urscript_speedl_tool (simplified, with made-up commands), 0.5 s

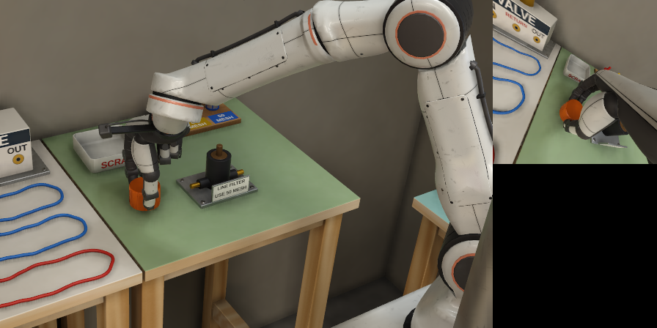R -124 838 1202, 1 100 -1, -33 1 94, 48, tips 22 31 177, 34 100 178, 9 100 178, -15 61 79, -31 60 72. Camera 873, 4 54 84, 100 -8 0

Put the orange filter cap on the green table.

speedl(in_tool([0.000, -0.001, 0.012, 0.00, 0.00, 0.00]), a=5)
rq_move(193)
set_thumb([0.000, -0.019, 0.008])
set_index([0.001, 0.008, 0.003])
set_middle([0.000, 0.008, 0.003])
set_ring([0.000, 0.000, 0.000])
set_little([0.000, 0.000, 0.000])
